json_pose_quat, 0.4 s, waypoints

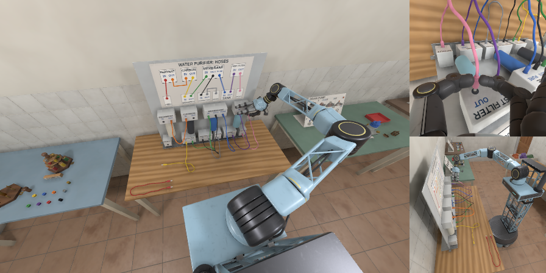R 729 -386 1155, 25 45 -86, 4 88 47, 7, tips 0 -19 158, 30 126 156, 0 12 160, -30 125 156. Base. Head -16 50. Camera 14 181 1888, 62 -18 -77, -28 -96 0
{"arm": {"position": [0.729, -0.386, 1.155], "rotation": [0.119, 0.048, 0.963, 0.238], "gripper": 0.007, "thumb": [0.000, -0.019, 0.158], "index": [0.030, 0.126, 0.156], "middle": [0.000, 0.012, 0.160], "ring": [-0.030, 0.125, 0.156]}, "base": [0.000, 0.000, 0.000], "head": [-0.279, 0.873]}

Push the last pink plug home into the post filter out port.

{"arm": {"position": [0.735, -0.384, 1.151], "rotation": [0.124, 0.054, 0.962, 0.236], "gripper": 0.000, "thumb": [0.000, -0.010, 0.152], "index": [0.030, 0.127, 0.156], "middle": [0.000, 0.000, 0.154]}}
